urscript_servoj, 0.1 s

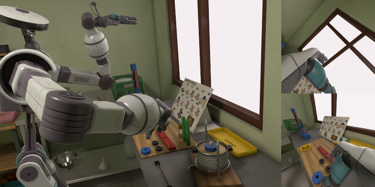R joints 70 80 -82 114 109 -33 3, 528 -285 138, -24 49 -84, 91 40 -3, 45, tips 21 13 153, 21 103 155, 9 54 93. L joints 74 16 -16 134 17 -110 112, 610 95 721, 71 -68 -17, -69 -72 3, 119, tips 21 14 152, 30 -130 154, 6 -130 154. Torso joints 556. Base. Camera 109 -1245 631, 35 90 -26, 92 -38 -11
servoj([1.2201, 1.3901, -1.4248, 1.9910, 1.9099, -0.5841, 0.0439]) # right
rq_move(158) # right
set_thumb([0.021, 0.013, 0.153]) # right
set_index([0.021, 0.103, 0.155]) # right
set_middle([0.009, 0.054, 0.093]) # right
servoj([1.2974, 0.2868, -0.2870, 2.3383, 0.3027, -1.9159, 1.9478]) # left
rq_move(0) # left
set_thumb([0.021, 0.014, 0.152]) # left
set_index([0.030, -0.130, 0.154]) # left
set_middle([0.006, -0.130, 0.154]) # left
set_torso([0.556])
set_base([0.000, 0.000, 0.0000])

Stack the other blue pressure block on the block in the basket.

servoj([1.1411, 1.3387, -1.3908, 1.9026, 2.1729, -0.6362, -0.2513]) # right
rq_move(157) # right
set_middle([0.009, 0.055, 0.093]) # right
servoj([1.2970, 0.2869, -0.2860, 2.3388, 0.3034, -1.9154, 1.9477]) # left
set_base([0.000, 0.000, 0.0001])
